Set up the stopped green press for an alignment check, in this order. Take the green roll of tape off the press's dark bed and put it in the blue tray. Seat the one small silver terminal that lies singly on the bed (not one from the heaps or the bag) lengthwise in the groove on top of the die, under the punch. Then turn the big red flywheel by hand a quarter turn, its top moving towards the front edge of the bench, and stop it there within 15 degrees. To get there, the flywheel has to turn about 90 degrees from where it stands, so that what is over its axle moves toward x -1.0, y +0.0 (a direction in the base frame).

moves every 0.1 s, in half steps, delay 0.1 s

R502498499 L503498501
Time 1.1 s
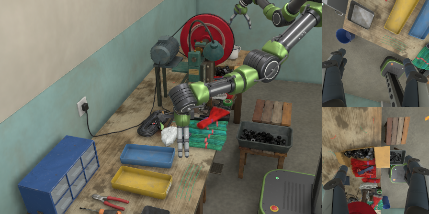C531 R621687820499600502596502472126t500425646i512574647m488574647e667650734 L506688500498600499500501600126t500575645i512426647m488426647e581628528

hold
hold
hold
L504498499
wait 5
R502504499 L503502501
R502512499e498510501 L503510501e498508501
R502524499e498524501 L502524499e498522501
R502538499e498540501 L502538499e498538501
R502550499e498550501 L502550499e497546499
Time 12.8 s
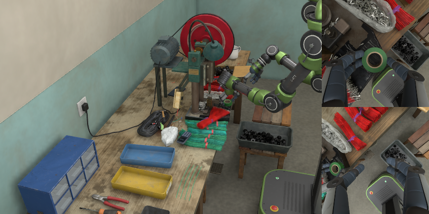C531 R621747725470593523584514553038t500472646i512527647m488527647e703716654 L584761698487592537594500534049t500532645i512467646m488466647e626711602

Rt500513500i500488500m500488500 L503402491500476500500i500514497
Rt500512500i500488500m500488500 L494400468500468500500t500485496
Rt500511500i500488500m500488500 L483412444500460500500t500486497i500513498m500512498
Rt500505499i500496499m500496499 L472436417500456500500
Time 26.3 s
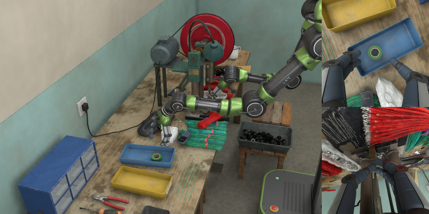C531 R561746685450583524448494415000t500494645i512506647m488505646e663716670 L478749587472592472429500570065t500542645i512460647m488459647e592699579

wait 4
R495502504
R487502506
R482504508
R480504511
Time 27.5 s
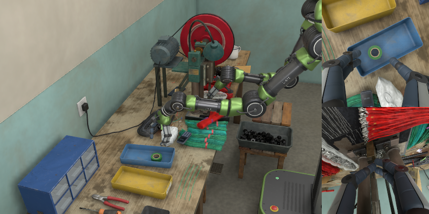C531 R555747688450583524448494415000t500494645i512506647m488505646e659715671 L478749587472592472429500570065t500542645i512460647m488459647e592699579

R505500515
R506500511
R504500507
hold
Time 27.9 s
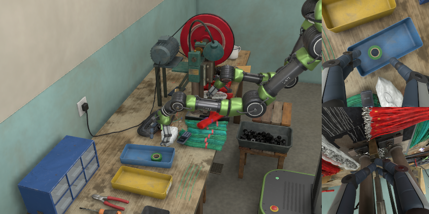C531 R556747690450583524448494415000t500494645i512506647m488506646e659715671 L478749587472592472429500570065t500542645i512460647m488459647e592699579

hold
hold
hold
hold
hold
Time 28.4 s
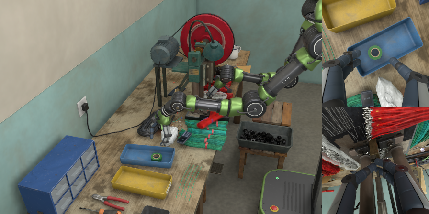C531 R556747690450583524448494415000t500494645i512507647m488506646e659715671 L478749587472592472429500570065t500542645i512460647m488459647e592699579

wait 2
Rt500498500i500501499m500501500
Rt500492501i500507500m500507501
Rt500487501i500511500m500511500
R503500501m500510500
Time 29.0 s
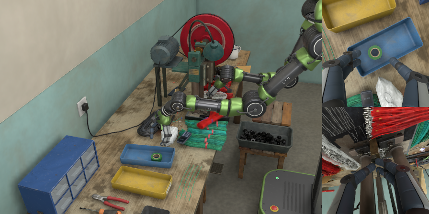C531 R556747691450583524448494415011t500485646i512514647m488513647e659715671 L478749587472592472429500570065t500542645i512460647m488459647e592699579

hold
hold
hold
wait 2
R513496496t500492500i500508500m500508500
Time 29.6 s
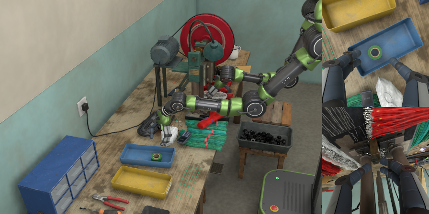C531 R556747691450583524448494415019t500481646i512518647m488518647e659715671 L478749587472592472429500570065t500542645i512460647m488459647e592699579

R527494491t500484500i500516500m500516500
R547492484t500477500i500523500m500523500
R561486488502500499500t500479500i500521500m500521500
R571472506506500500500
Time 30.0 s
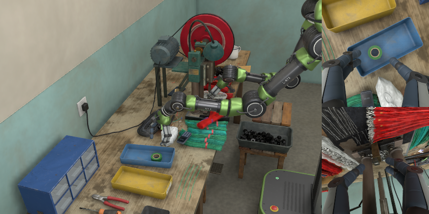C531 R562746689450583525448494415061t500460646i512538647m488538647e665717671 L478749587472592472429500570065t500542645i512460647m488459647e592699579

R576458532511500503500t500494499
R576444557518502503500
R576436576520502504500
R575432585522502503500
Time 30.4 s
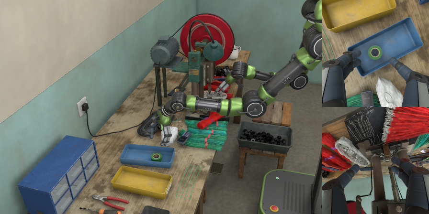C531 R576736698449580533448502415073t500454645i512544647m488544647e676719673 L478749587472592472429500570065t500542645i512460647m488459647e592699579

R575430585522502503500
R575430585525502504500
R575428585525502504500
R572426583523502505500
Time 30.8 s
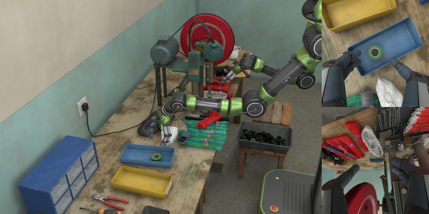C531 R587726711448574542447511416073t500454645i512544647m488544647e687720675 L478749587472592472429500570065t500542645i512460647m488459647e592699579

R567418579522502503500
R554406568520500504500
R540392556516500503500
R522380539511500503500
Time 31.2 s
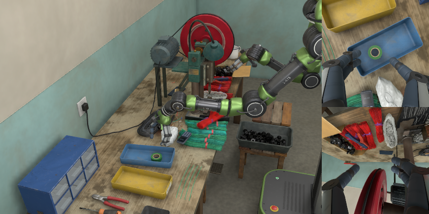C531 R597708725446567550447519417073t500454645i512544647m488544647e692720674 L478749587472592472429500570065t500542645i512460647m488459647e592699579

R506372525507502502500
R494370513
R485368507
R477370506
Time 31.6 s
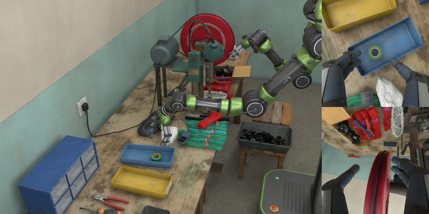C531 R596686727446566552447521418073t500454645i512544647m488544647e675719676 L478749587472592472429500570065t500542645i512460647m488459647e592699579

R472372510
R462382513
R454394515
R449412517
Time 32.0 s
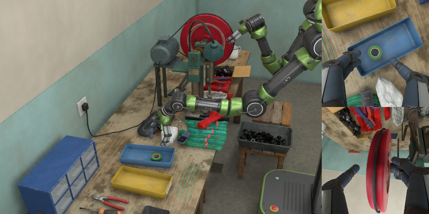C531 R590668729446566552446521418073t500454645i512544647m488544647e650711680 L478749587472592472429500570065t500542645i512460647m488459647e592699579

R446428520t500505500i500496500m500496500
R450442521i500495500m500495500
R454454520t500505500
R463464515t500503500
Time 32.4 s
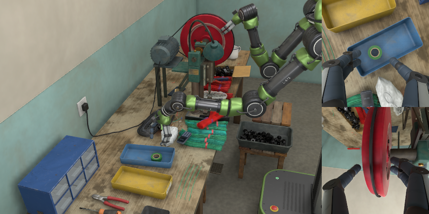C531 R581657733446566552446521418065t500459645i512541647m488541647e635703683 L478749587472592472429500570065t500542645i512460647m488459647e592699579

R472472511t500509499i500494499m500494499
R484482508t500501500i500499500m500499500
hold
hold
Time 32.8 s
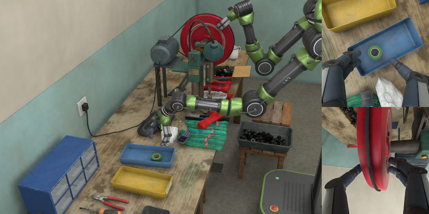C531 R576654734446566552446521418060t500461645i512538647m488538647e630700685 L478749587472592472429500570065t500542645i512460647m488459647e592699579

Rt500505500i500495500m500496500
Rt500512500i500488500m500488500
Rt500512500i500488500m500488500
Rt500511500i500488500m500488500
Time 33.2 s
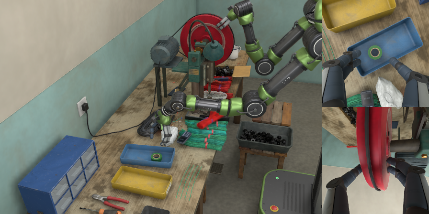C531 R576654734446566552446521418041t500471645i512530647m488530647e631700684 L478749587472592472429500570065t500542645i512460647m488459647e592699579

Rt500503499i500497499m500498499
Rt500512496i500490497m500491497
Rt500523491i500482494m500483494
Rt500527489i500478493m500479493
Rt500525490
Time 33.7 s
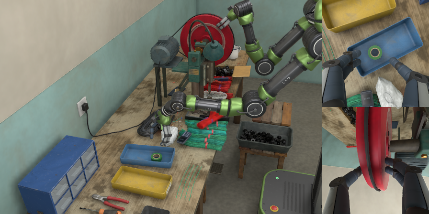C531 R576654734446566552447521418037t500474644i512528646m488528646e631700685 L478749587472592472429500570065t500542645i512460647m488459647e592699579

Rt500527490i500477493m500478494
hold
hold
R513504496504502507500
R521514493508502516500
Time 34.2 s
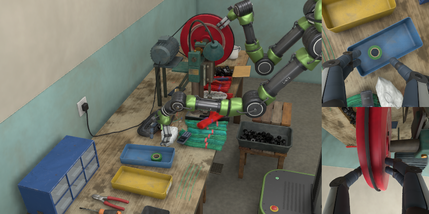C531 R577654734444564552446520418037t500474644i512528646m488528646e631700685 L478749587472592472429500570065t500542645i512460647m488459647e592699579

R532528489511502528500
R540536487514502535500
R542546486516502541500
R540550487517502545500
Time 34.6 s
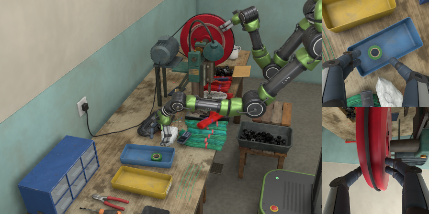C531 R582660732433547557442515420037t500474644i512528646m488528646e647710681 L478749587472592472429500570065t500542645i512460647m488459647e592699579

R537554485518500547500
R533556487518500547500
R530558490518502547500
R527560491518502547500
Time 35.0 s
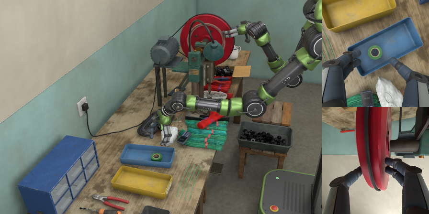C531 R586667731424525560440507420037t500474644i512528646m488528646e676719676 L478749587472592472429500570065t500542645i512460647m488459647e592699579

R521562493518502547500
R517566494517502545500
R513566496517502545500
R508568497517502545500
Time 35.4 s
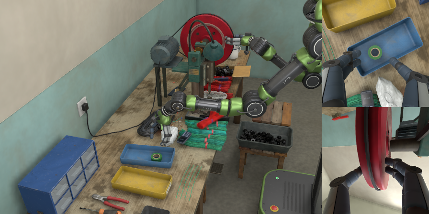C531 R589677730421497561439499421037t500474645i512528646m488528646e698719673 L478749587472592472429500570065t500542645i512460647m488459647e592699579

R504568499518502547500
R500568500518502547500
R494568502516502547500
R491566503516502547500
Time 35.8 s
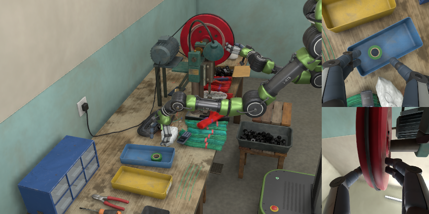C531 R588689730427466559441489420037t500474645i512528646m488528646e704718673 L478749587472592472429500570065t500542645i512460647m488459647e592699579

R485564505515502546500
R481562506517502545500
R478558510517502545500
R476554510514502542500
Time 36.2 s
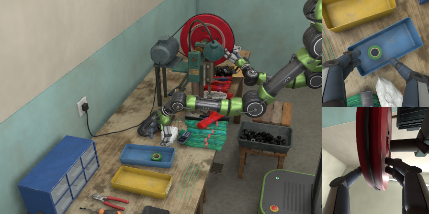C531 R585698731437445555444483419037t500474645i512528646m488528646e696719673 L478749587472592472429500570065t500542645i512460647m488459647e592699579

R477544508512500536500
R481532506510500528500
R491518503
R498508501501502508500
